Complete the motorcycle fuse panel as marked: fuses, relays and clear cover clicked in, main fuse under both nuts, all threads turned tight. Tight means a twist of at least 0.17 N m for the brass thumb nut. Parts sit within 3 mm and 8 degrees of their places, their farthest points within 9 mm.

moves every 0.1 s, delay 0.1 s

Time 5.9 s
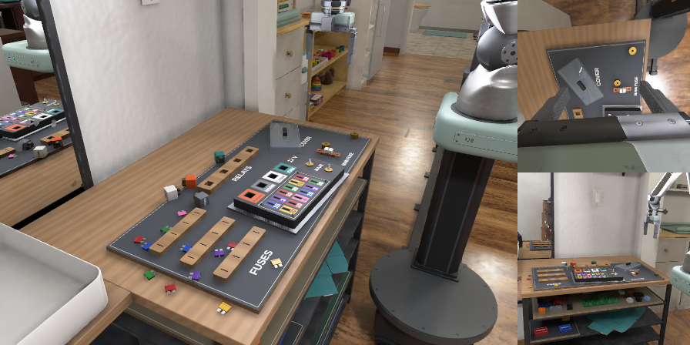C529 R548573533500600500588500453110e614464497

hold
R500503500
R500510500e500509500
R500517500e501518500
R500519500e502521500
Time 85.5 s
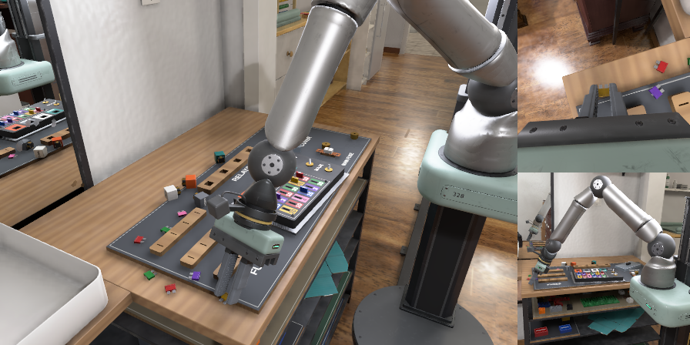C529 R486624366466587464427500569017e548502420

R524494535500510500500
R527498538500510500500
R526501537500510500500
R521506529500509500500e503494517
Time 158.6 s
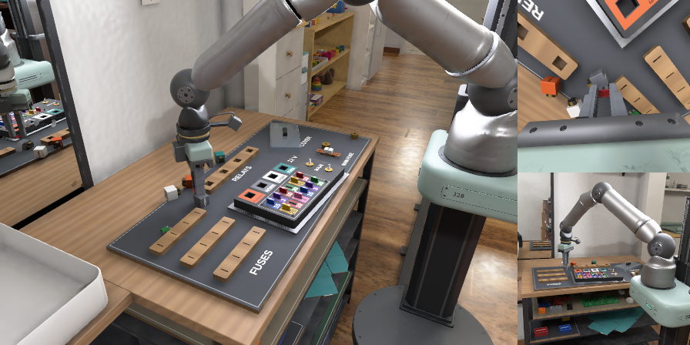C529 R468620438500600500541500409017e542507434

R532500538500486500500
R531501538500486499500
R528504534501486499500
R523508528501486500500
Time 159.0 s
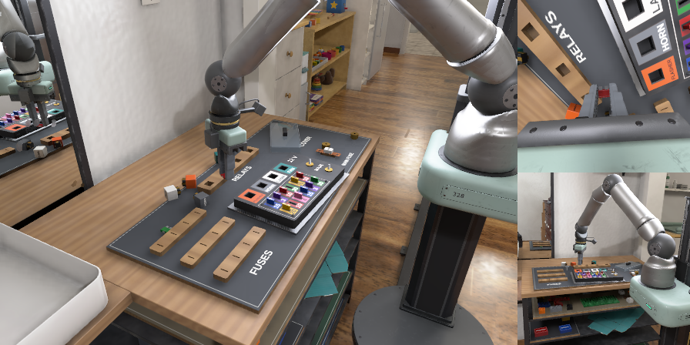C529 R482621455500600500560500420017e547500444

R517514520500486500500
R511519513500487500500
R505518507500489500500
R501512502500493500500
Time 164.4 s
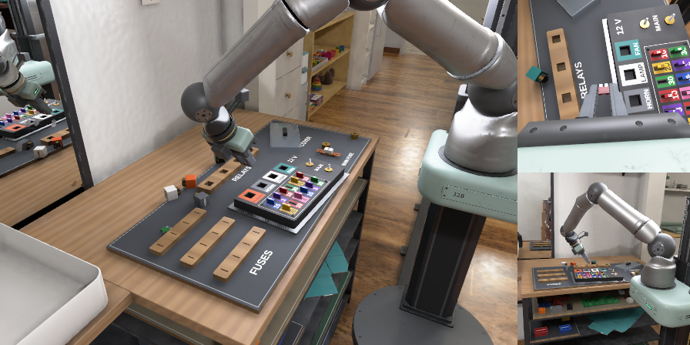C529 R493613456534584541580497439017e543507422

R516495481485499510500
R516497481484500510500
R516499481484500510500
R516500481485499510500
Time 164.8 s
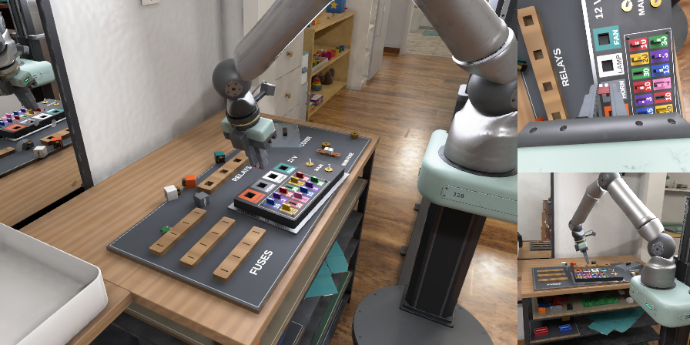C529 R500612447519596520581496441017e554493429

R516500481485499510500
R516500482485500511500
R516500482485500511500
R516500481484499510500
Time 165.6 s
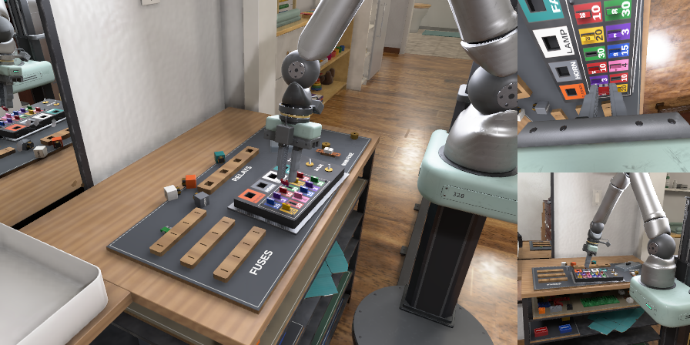C529 R515613430484595473583498445017e572480450

R508507491486499510500e502508547
R505512494487500509500e497518560
R503514497488500507500e496527568
R501512499491499506500
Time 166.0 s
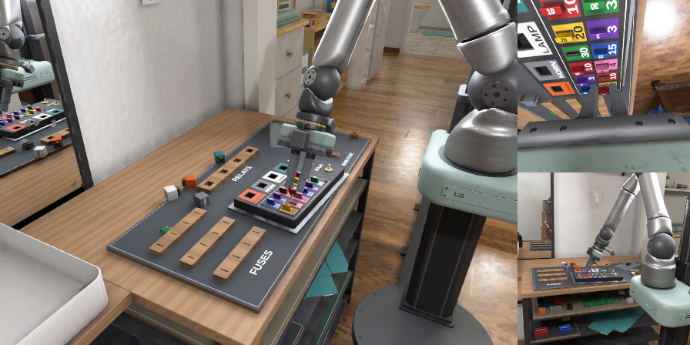C529 R517617428474587458584498445017e571487475

R500507499494499505500
R499502500
hold
hold
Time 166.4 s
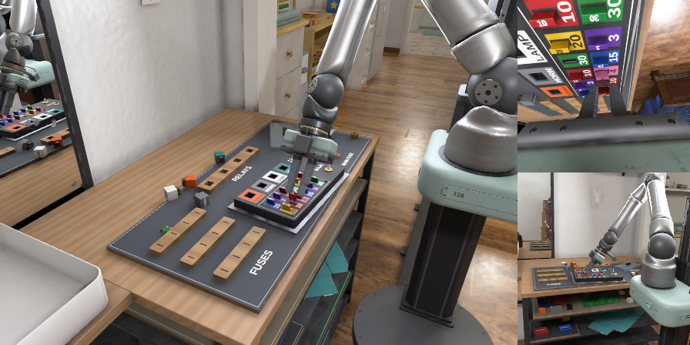C529 R517619427470583453584499446017e572494487

hold
R500502500
R500504500
R500505501
R500505501
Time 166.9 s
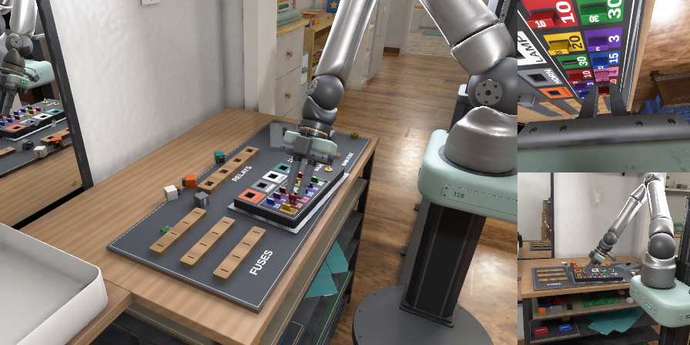C529 R517620427471583453584499446017e571496489

R500506500
R500509500
R500512500
R500513500
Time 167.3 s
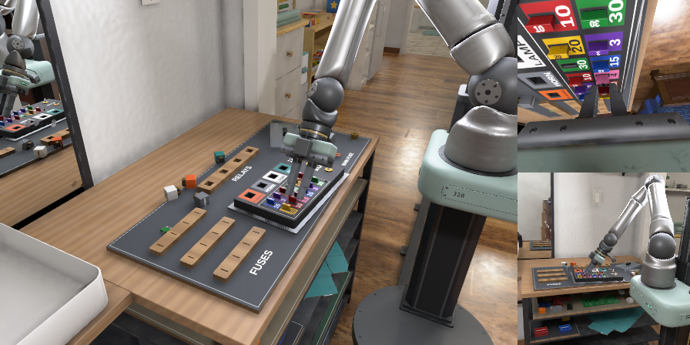C529 R517621427470582452584499446017e571499493

R500513500
R500509501
R500504501
R500500500
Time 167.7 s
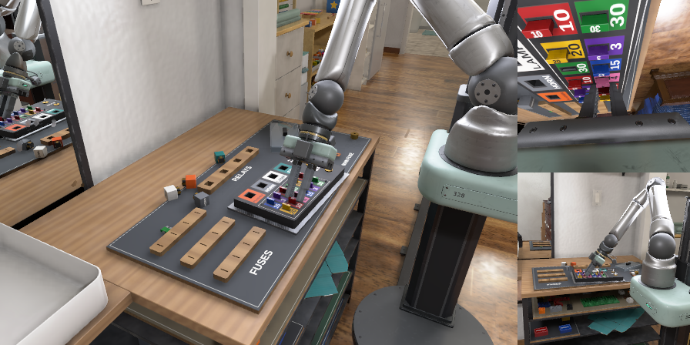C529 R517622427470582451584499446017e571500494

R500498500
hold
hold
R500498501500500500510
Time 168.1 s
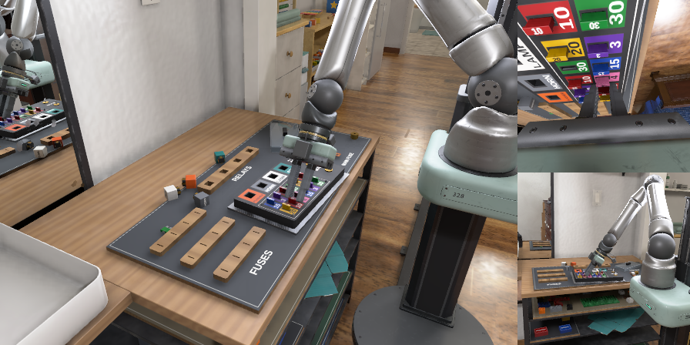C529 R517622427471583453584499446017e571498490

R500498501500500500509
hold
hold
hold
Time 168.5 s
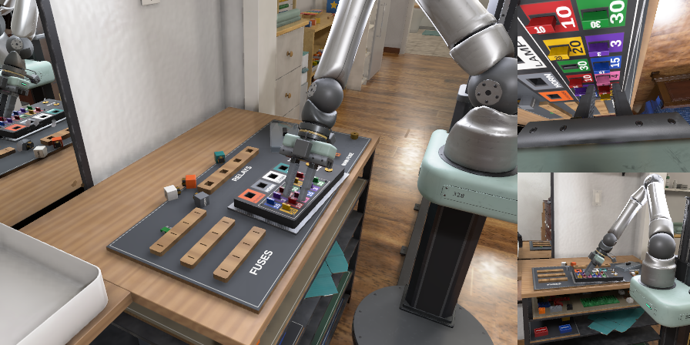C529 R516621428471583453584499446026e571497490

hold
R501494500500504497500
R500486500500508494500
R495481498501512491500
R489480497501514489500
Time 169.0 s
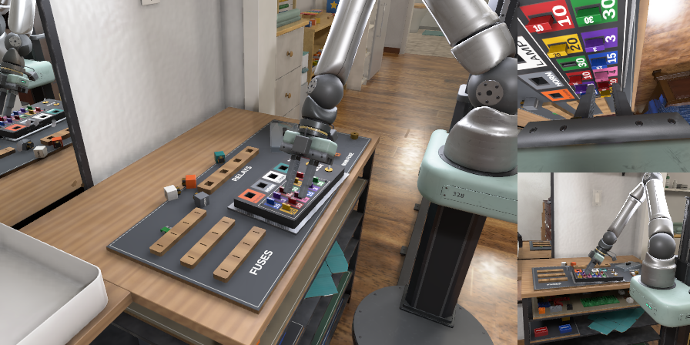C529 R516617428472585456579494439026e572487474

R481484495501515489500
R475491495502516490500
R468497493502516490500
R464499491502516490500
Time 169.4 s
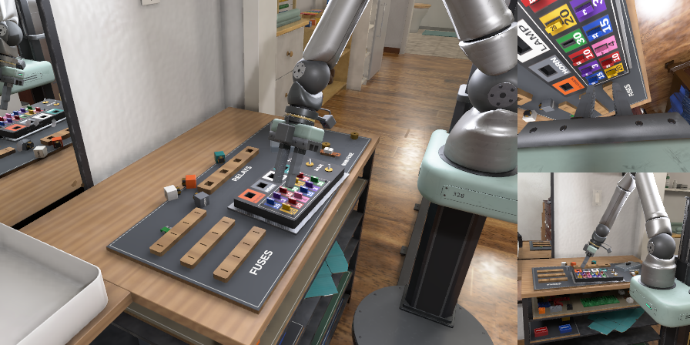C529 R507611426477590463561484422026e568483451

R463501491503517490500
R463501490503517491500
R462500490503517492500
R462500491503517492500
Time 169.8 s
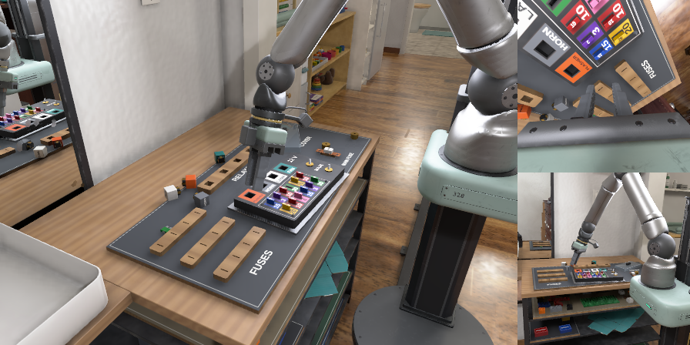C529 R488611421483595473533480408026e559488436

R463500491503517492500
R463501491503518493500
R463501491503518493500
R462501491504518493500
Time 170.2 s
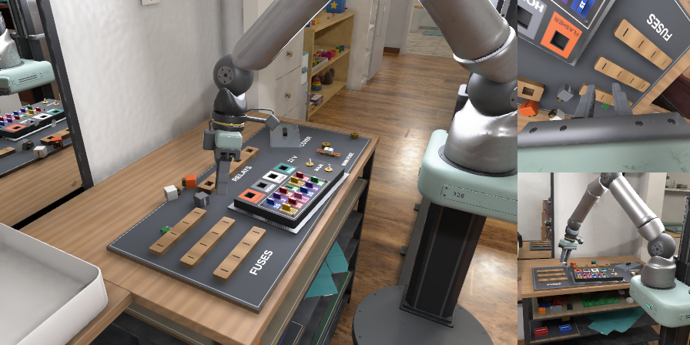C529 R472611417489598482505482402026e550499424

R462503492504518494500
R463506491504517495500
R467512492505517495500
R472518493505518495500
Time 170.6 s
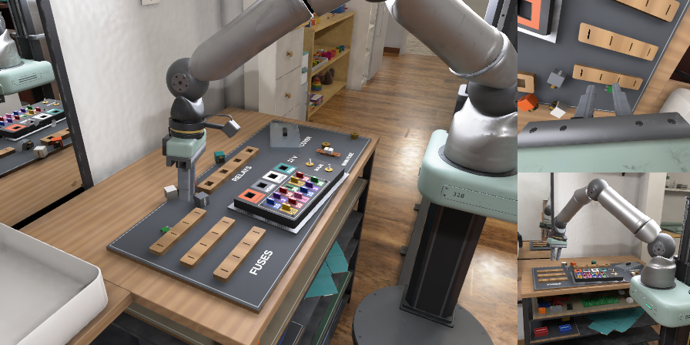C529 R457613414494599490481489402026e540516415

R479522495505518496500
R486523497505517497500
R494519498504513498500
R498513500502509499500
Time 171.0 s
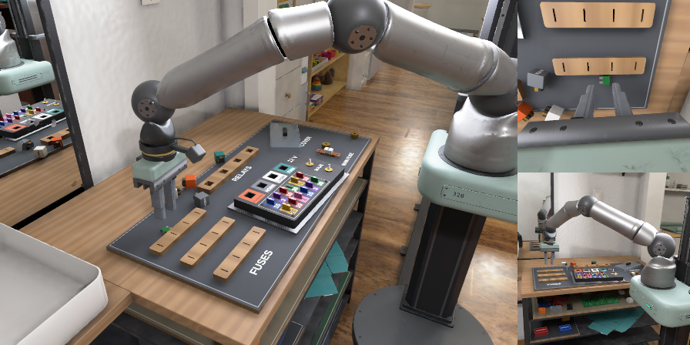C529 R449623412499600498456498410026e533531411

R500506501501505499500
hold
hold
R500504499500498501500
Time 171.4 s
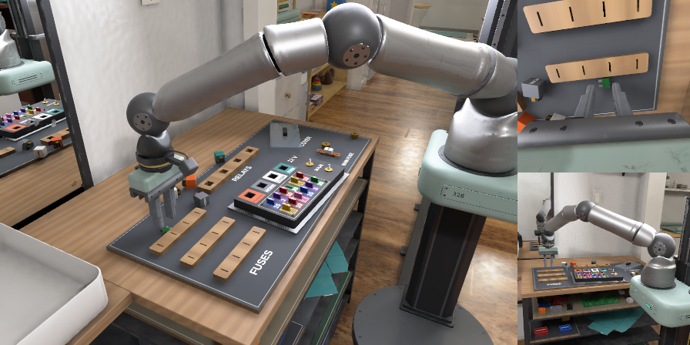C529 R449625412500600500450500413026e533533411

R501508498500497501500
R502510498
R500510500
R500509500
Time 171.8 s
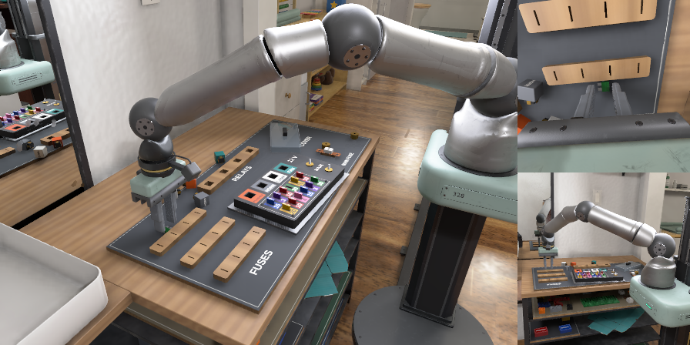C529 R449629412500600500452500412026e533534410

R500506500
hold
hold
R500500500500500500474
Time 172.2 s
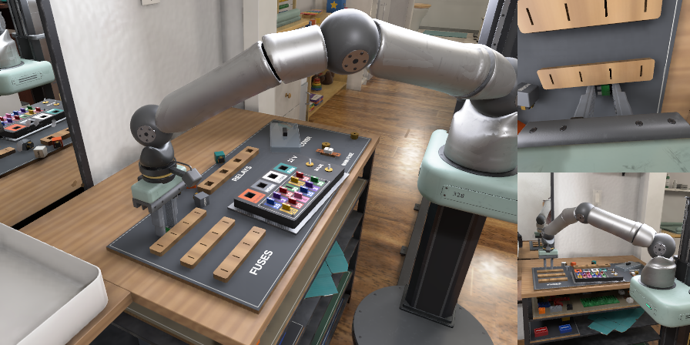C529 R449631412500600500452500412026e532535410

hold
hold
hold
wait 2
R500494500500495500500
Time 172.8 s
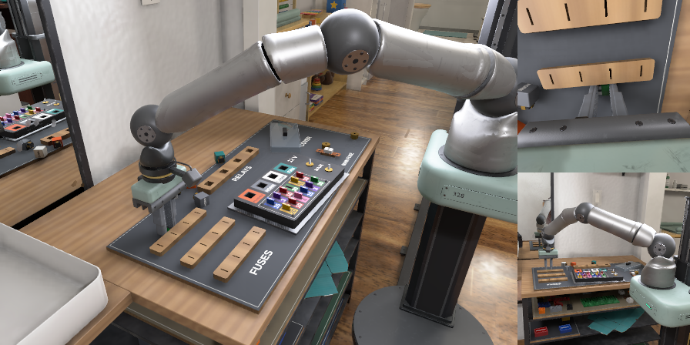C529 R449631412500600500452500412017e532535410

R499488501500490500500
R499488504500486500500
R498493507500483500500
R496497512500483500500
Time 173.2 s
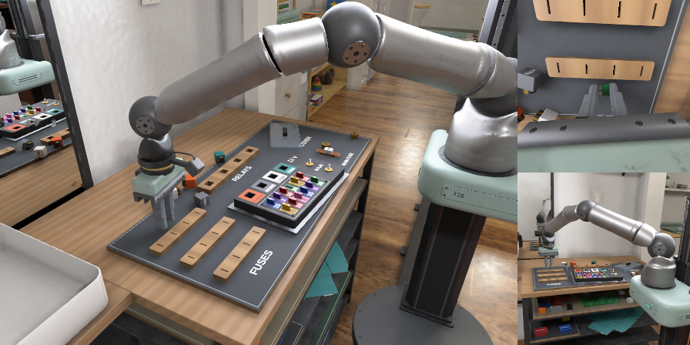C529 R449626413500600500471500404017e533532412

R494499517500483500500
R493501518500482500500
R494501518500482500500
R495502514500482500500
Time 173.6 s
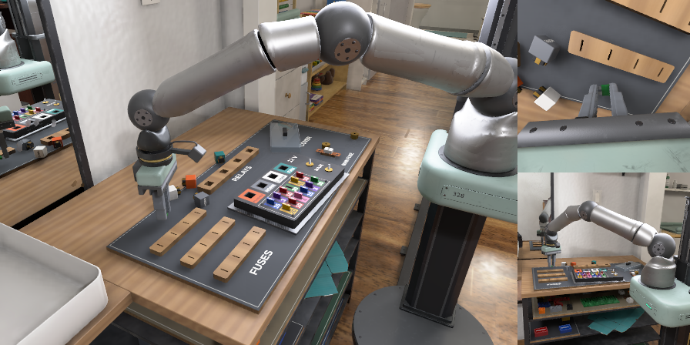C529 R446626422500600500502500400017e530533419

R497504509500483500500
R499508504500487500500
R500510501500491500500
R500509500500495500500
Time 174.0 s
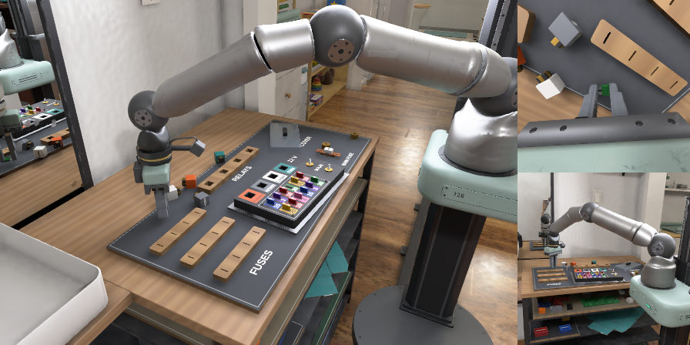C529 R446629424500600500519500402017e529536421

R499505500
R500502500
hold
hold
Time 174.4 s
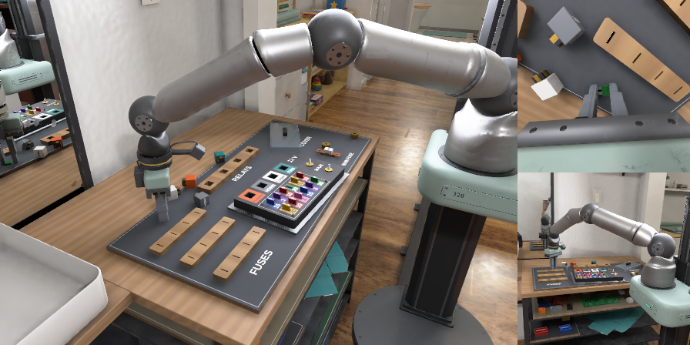C529 R446631424500600500521500402017e529536422

hold
R500500500500500500510
R500500500500500500509
hold
hold
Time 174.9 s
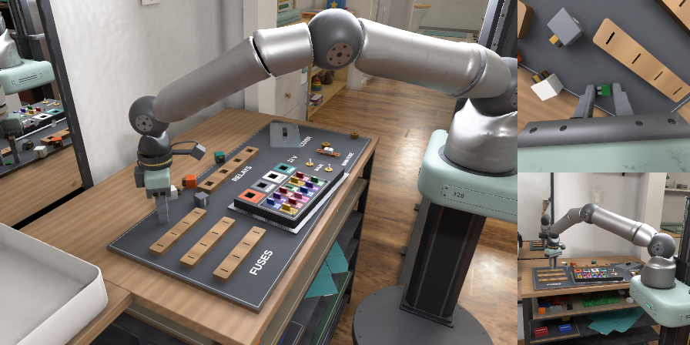C529 R446631424500600500521500402026e529536421

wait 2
R500495500503496501500
R500489500506492501500
R500488499508489501500
R499491500509486501500
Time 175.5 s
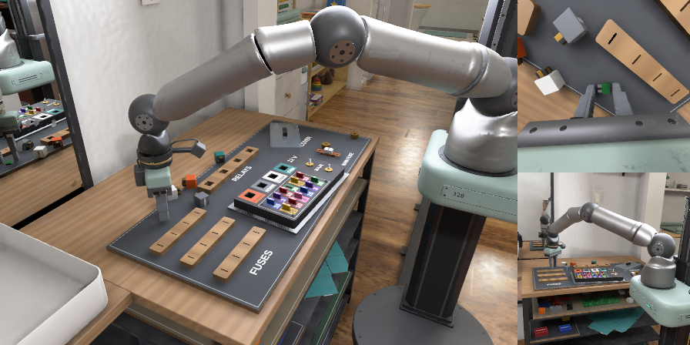C529 R445627424498600507531507405026e530534418

R500495500510485500500
R500499500511485500500
R500501500511485499500
R500500500511485499500
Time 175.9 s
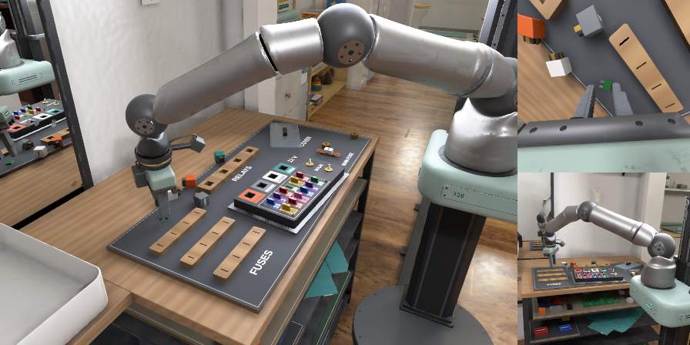C529 R445626423495598520550520416026e532534412

R500500500511486498500
R500500499511486497500
R500500500511486497500
R500500500511486497500
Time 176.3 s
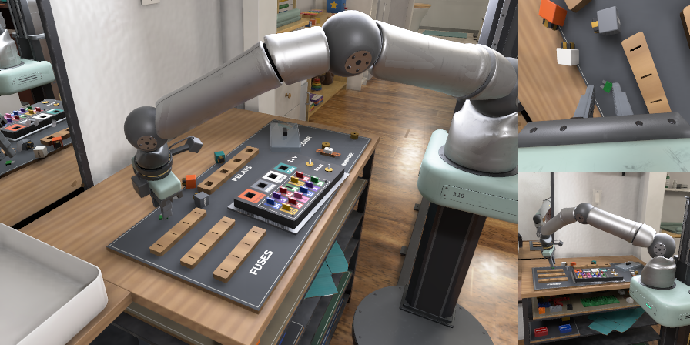C529 R445626423493593535568530433026e533536407

R500500500512486496500
R500500499512486495500e505510484
R500500499512487495500
R500500500512488495500
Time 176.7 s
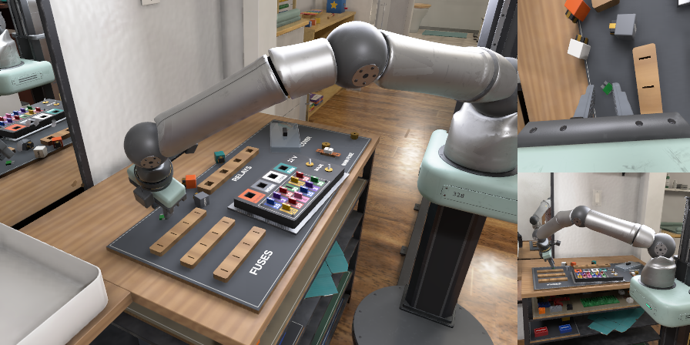C529 R445626423490586549582535455026e535540400

R500501500512488494500
R500500500512488494500
R500500499512488493500
R500499499512488492500
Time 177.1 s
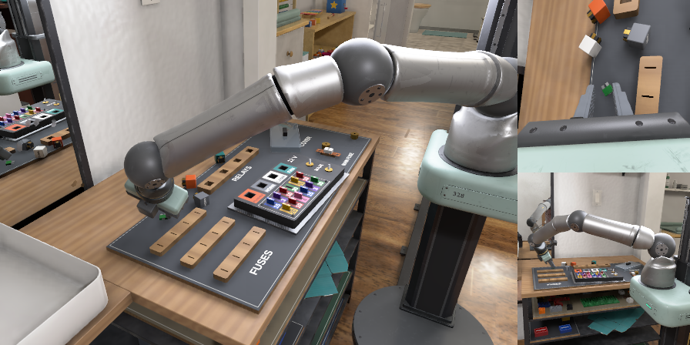C529 R445626423487577562592533478026e536545396

R500500500512489492500
R501500500512490492500
R500500500512490492500
R500500500513490491500
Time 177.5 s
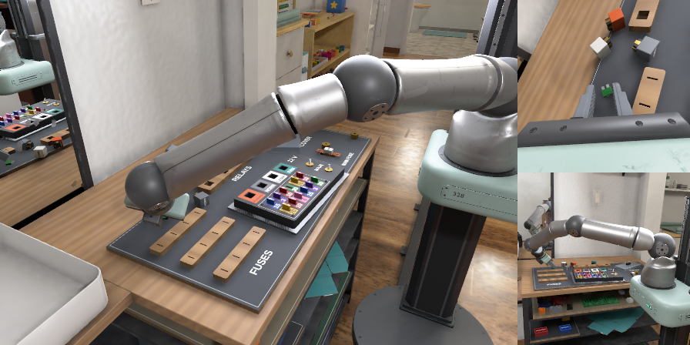C529 R446626423484565574598521502026e537551393

R500501499513490490500
R500501500512491490500
R500500500511493492500
R500500500509495493500
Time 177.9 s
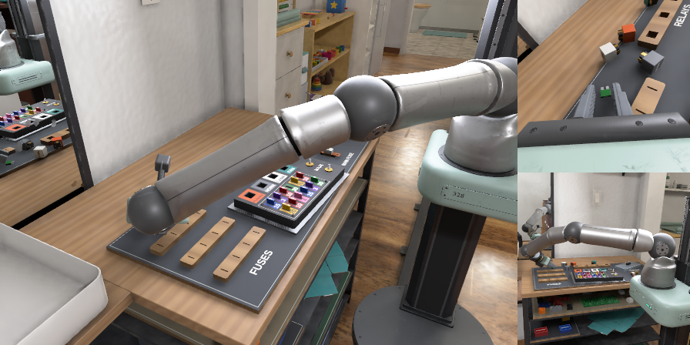C529 R445626423483554582598506517026e537558391

R500500500505497496500
hold
hold
hold
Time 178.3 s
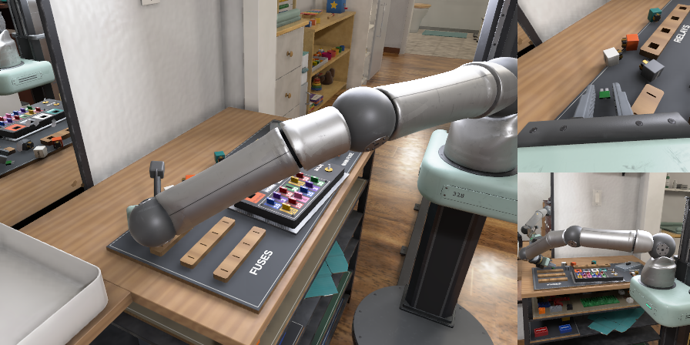C529 R445626423482550585598500521026e537560390

R501504499
R501508499
R500508500
R500505500
